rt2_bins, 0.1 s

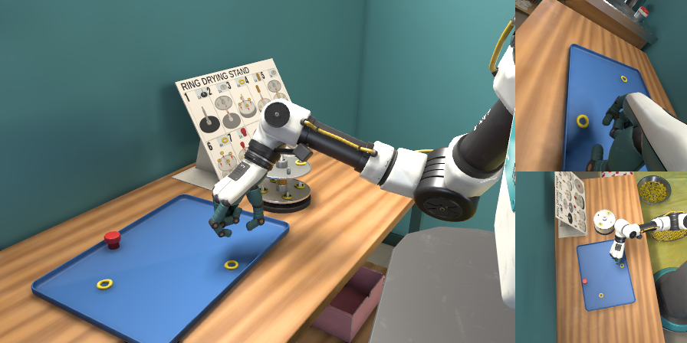R 461 -298 51, -4 4 -100, 58 81 1, 18, tips 17 24 107, 17 71 108, 7 43 74, -10 40 66, -22 39 60. Base. Camera 137 380 502, 36 -85 -39, -92 -39 0

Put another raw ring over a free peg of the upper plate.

0 128 134 123 127 127 133 207 128 128 128 128 128 128 128 128 128 128 128 128 128 128 128 128 128 128
